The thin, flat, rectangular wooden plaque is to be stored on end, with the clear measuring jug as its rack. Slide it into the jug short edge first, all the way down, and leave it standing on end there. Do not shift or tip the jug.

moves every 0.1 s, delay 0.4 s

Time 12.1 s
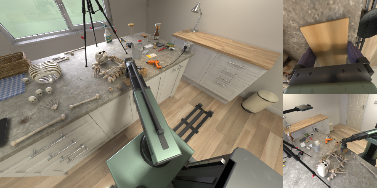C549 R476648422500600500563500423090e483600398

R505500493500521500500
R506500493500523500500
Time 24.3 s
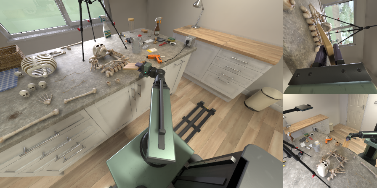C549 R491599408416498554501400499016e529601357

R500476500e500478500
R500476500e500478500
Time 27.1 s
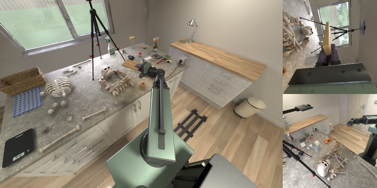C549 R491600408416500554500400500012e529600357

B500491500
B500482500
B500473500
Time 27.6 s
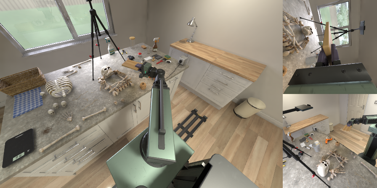C549 R491600408416500554500400500012e529600357

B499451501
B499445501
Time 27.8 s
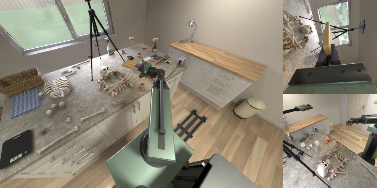C549 R491600408416500554500400500012e528600356

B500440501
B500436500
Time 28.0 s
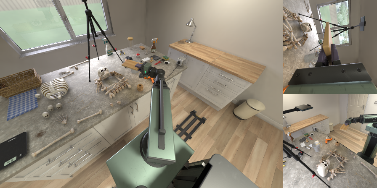C549 R491600408416500554500400500012e528600356

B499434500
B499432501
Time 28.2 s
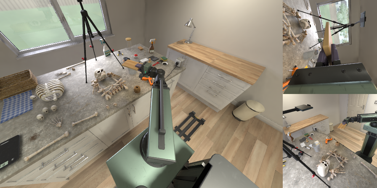C549 R491600408416500554500400500012e527600355

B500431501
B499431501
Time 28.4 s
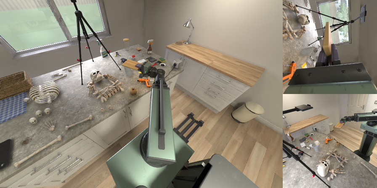C549 R491600408416500554500400500012e527600355

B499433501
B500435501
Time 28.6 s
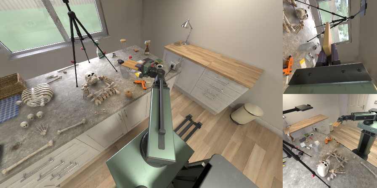C549 R491600408416500554500400500012e526600355

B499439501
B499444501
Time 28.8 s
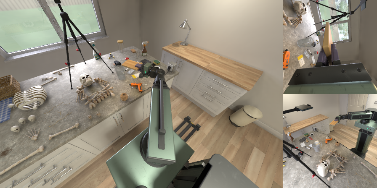C549 R491600408416500554500400500012e526600355

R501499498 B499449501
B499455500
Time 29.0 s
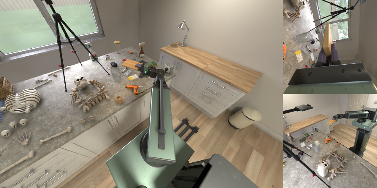C549 R491600408416500554500400500012e526600355

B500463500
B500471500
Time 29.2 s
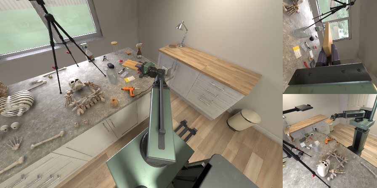C549 R491600408416500554500400500012e527600355

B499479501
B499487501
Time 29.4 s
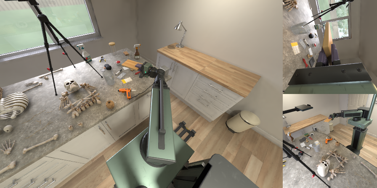C549 R491600408416500554500400500012e528600355

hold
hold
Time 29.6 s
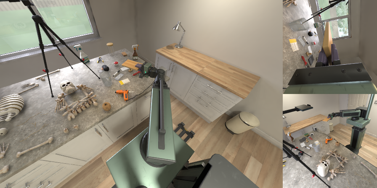C549 R491600408416500554500400500012e528600356

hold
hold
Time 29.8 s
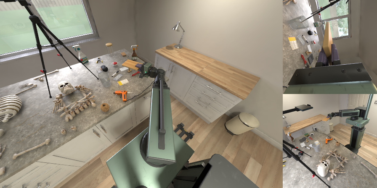C549 R491600408416500554500400500012e529600357

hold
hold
